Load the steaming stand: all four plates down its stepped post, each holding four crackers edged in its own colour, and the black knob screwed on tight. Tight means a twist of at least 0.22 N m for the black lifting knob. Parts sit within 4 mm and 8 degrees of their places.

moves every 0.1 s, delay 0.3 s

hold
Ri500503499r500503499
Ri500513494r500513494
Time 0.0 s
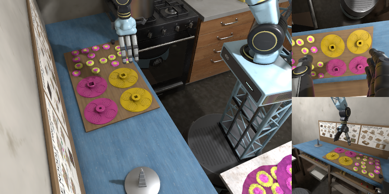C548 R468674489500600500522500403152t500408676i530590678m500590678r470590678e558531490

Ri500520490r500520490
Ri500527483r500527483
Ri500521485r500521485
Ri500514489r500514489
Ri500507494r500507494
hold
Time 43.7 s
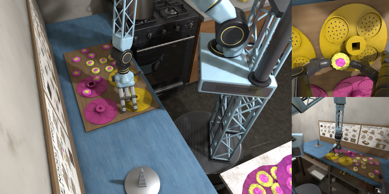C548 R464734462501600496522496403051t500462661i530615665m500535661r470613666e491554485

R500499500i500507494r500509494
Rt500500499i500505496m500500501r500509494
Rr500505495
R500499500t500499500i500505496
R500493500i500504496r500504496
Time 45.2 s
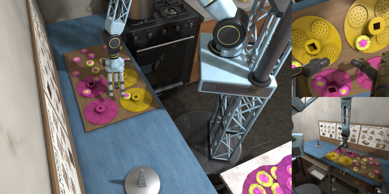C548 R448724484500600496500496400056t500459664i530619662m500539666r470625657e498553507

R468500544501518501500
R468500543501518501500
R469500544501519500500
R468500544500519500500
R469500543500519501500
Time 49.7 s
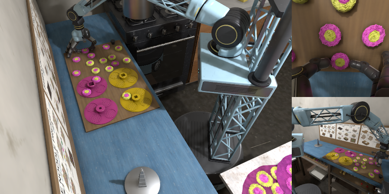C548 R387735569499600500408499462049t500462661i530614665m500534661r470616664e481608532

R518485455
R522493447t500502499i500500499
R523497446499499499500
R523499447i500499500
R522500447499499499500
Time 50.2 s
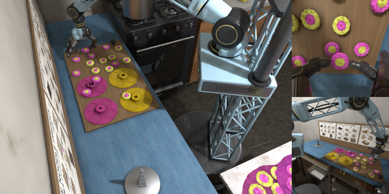C548 R393724552497600500408497461049t500462661i530613666m500534661r470613666e485587525

R522499445500499500500
R522500445500499500500
R523500446499499500500
R523500447499499499500
R522499447499498499500
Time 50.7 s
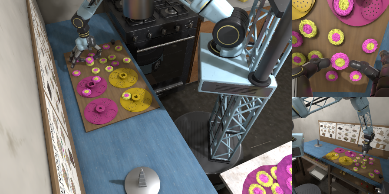C548 R406724522497600500409497459049t500462660i530612666m500534661r470613666e486572512

R522499446
R522500446500499500500
R523500446500499500500
R522499446
R522500447499499499500
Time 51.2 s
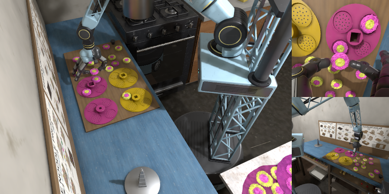C548 R418724494496600499410496457049t500462660i530612666m500534661r470613666e488562497

R522500447
R522500446500498500500
R523500446
R523500446
R522501447499499499500
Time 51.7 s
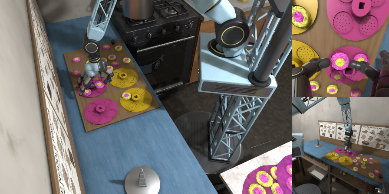C548 R430724465496600499411496455049t500462660i530612666m500534661r470613666e489556478

R521502448
R519503455500499500500
R516504462
R511505473
R507506483
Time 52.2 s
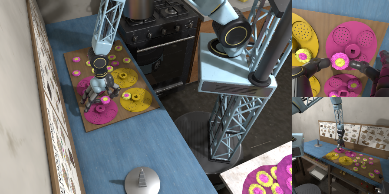C548 R440726439497600499411496454049t500462660i530612666m500534661r470613666e491553459

R503504493
R501501498
hold
hold
R502503499
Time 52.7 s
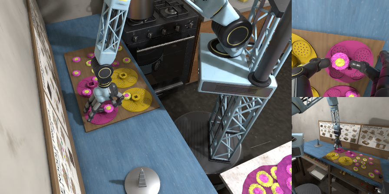C548 R443727433497600499411496454049t500462660i530612666m500534661r470613666e492554452

R503507497
R503512496
R503514497
R502513499
R500509500499500501500m500499499
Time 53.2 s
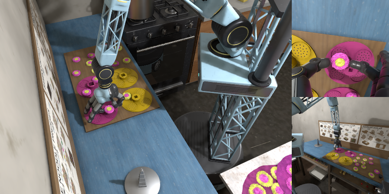C548 R444731432497600499411497454049t500462660i530612666m500534661r470613666e491556451

R500505500t500501500m500499500
R500501500t500500501m500500501
Rt500499502m500501502
R500498500t500498502m500501502
R500498501t500498503m500501503
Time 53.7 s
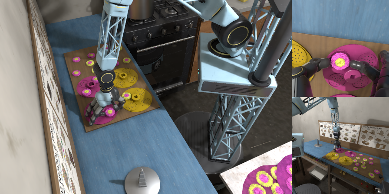C548 R444734432496600498411495454050t500462661i530612666m500535661r470613666e488558450

R500498500t500498503i500504497m500502504r500504497
R501499500t500499502i500508494m500502503r500508495
Rt500499500i500508494r500507495
Rr500504497
Rr500502498
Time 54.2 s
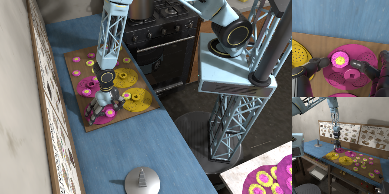C548 R444733432496600498411495454055t500460664i530616664m500538666r470617663e489558450

R500499500
R500492500r500504496
R498484503i500501499r500505496
R492479514500501500500i500502498
R484480528500503500500i500503498
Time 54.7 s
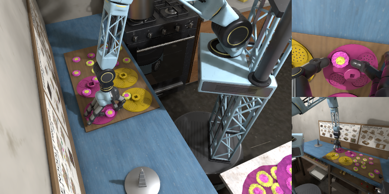C548 R444731432496600498411495454056t500459664i530621660m500538666r470619662e490557451

R476487541500508499500i500503498r500505496
R471494548500513499500
R470499551500516500500r500502498
R470500551500518500500
R470500551500519500500e491510527
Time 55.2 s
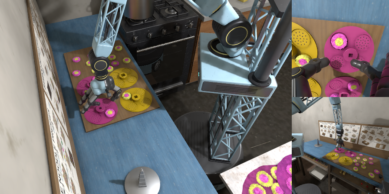C548 R435724447497600498407496464056t500459664i530624657m500538666r470624658e491553462

R469500551501519500500e491512525
R470500551501519500500e492513523
R471500551500519500500e492514521
R470500551500519500500e491515519
R469500552500519500500e490517519
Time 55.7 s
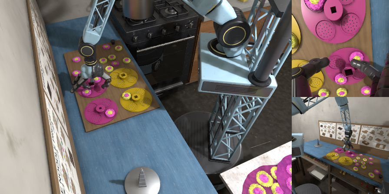C548 R418724476497600500400497500056t500459664i530624657m500538666r470625657e486559476

R470500550500519500500e490518519
R470500551501519500500e490520518
R470500551501519501500e490522518
R470500551500519501500e489524518
R470500551500519500500e489526518
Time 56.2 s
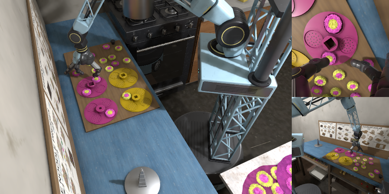C548 R404724500498600501405498531056t500459664i530624657m500538666r470625657e481569487

R470500551500519500500
R470501550500519500500
R470501551501517501500
R472503546501514501500
R476505541501510501500
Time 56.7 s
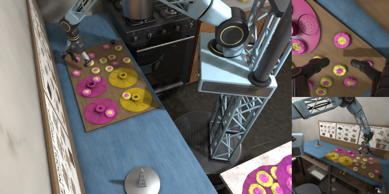C548 R388724527500600501421499562056t500459664i530624657m500538666r470625657e475584497

R482506530500505501500
R489505520500502501500
R494503509
hold
hold
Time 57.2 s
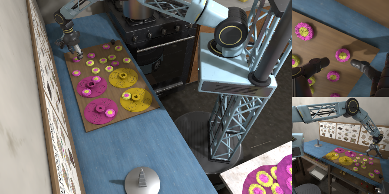C548 R377727546500600501432499574056t500459664i530624657m500538666r470625657e471602505

hold
R501504499
R500509498
R500515498
R500517499501501501500
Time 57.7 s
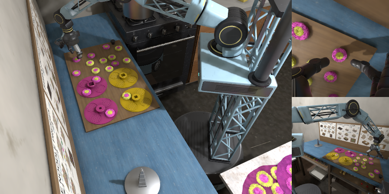C548 R376727546499600501432498574056t500459664i530624657m500538666r470625657e471603506

R500515500
R500510500
R500506500
hold
Rt500500501
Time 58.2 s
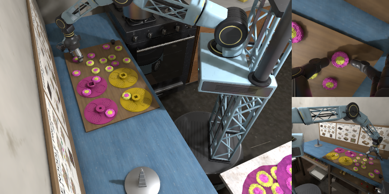C548 R376734546498600502433497574056t500459663i530624657m500538666r470625657e469607505

hold
Rt500502498m500499497
R500505500t500506495m500496494
R500507500m500496495
R500507500m500496497
R500506500t500499502m500499500
Rt500498505i500496503m500498501r500495504
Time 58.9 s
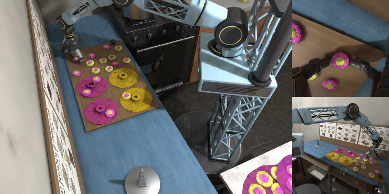C548 R376736546498600502433498574048t500463659i530624657m500535661r470625657e469608506

Ri500495505r500494505
Rt500500502i500493505m500497498r500493506
R500503501i500493505r500493505
R500498501
R500490500i500497502r500496503
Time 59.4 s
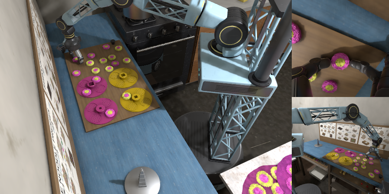C548 R376736546498600502433498574049t500463660i530619661m500534661r470619661e469608506

R502478494t500502499i500498502m500497500
R505470487500499500500
R512474472
R518484458500499500500
R521493449500498500500
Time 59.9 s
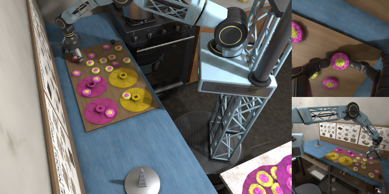C548 R377728543498600502433497574048t500462660i530614666m500534660r470613666e471600504

R521497447
R521500447500498499500
R521499447500497499500
R521499447500497499500
R521499448500497500500
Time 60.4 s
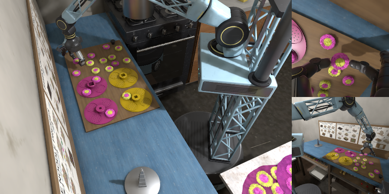C548 R386724522497600502431497572048t500462660i530613666m500534661r470613666e474582489

R522500447
R522499447500498500500
R522500447500497499500
R521500448500497499500
R521500448
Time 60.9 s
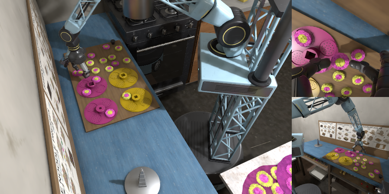C548 R399724491497600502427496569048t500462660i530613666m500534661r470613666e478570473

R521500447500498500500
R521500447500497500500
R521499447500497499500
R521500448500497499500
R521500448
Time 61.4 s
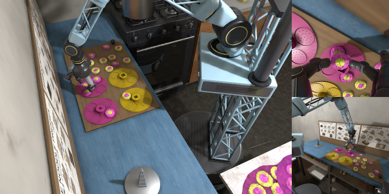C548 R410724463496600503424496565048t500462660i530613666m500534661r470613666e483564457

R521501448500498500500
R521502450500498500500
R518504456500498500500
R515505464
R510506475
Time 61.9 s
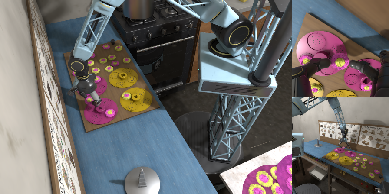C548 R420724439497600503422496562048t500462660i530613666m500534661r470613666e489561439

R507505484
R503503493
hold
hold
R501504500
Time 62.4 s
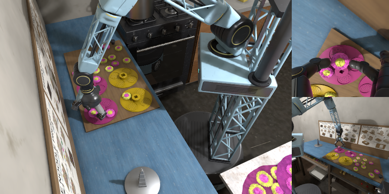C548 R425727424497600503421495561048t500462660i530613666m500534661r470613666e492562431

R502508499
R502512499
R501514499499500500500
R501513500
R500510501m500498499
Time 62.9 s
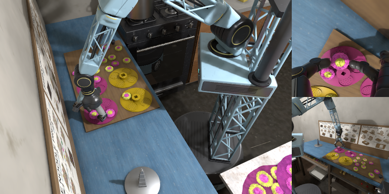C548 R426729424497600503421496561048t500462660i530613666m500534661r470613666e490564431

Rt500501500m500499500
R500500500t500500501m500500501
R500499500t500499501m500501502
Rt500499501m500501502
R500498500t500498502m500501502
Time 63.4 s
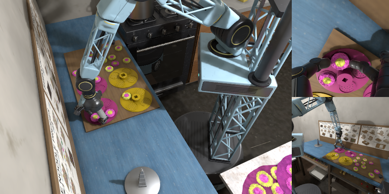C548 R426734424497600502421496561049t500462660i530613666m500535661r470613666e488566431

R500498500t500496505m500501503
R500498500t500498502i500503498m500502503r500503498
Ri500507495r500507495
Rt500501499i500507494r500508494
Ri500506495r500506495
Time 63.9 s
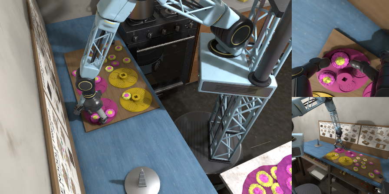C548 R426733424497600502421496561055t500459664i530614666m500537665r470614666e488566431

R500499500t500499500i500504496r500504496
R500492500t500499500i500505496m500501500r500503497
R500485503i500505496r500505496
R497480515500499500500i500505496r500505496
R494480529
